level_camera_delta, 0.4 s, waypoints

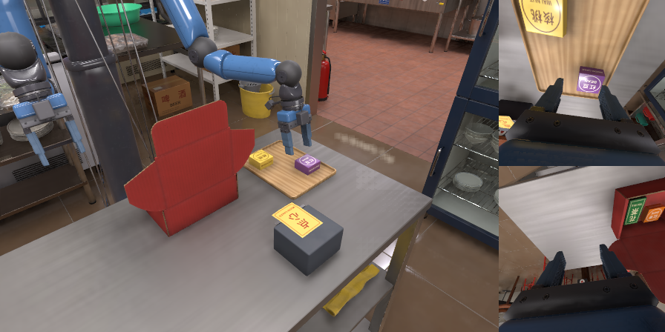R -424 388 615, 26 91 -31, 77 0 64, 65. L 135 550 880, 15 97 -20, 79 0 62, 68. Base. Camera 635, -2 58 82, 100 3 0

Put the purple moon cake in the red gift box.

R500500500 L527507503500500499500 B500500500
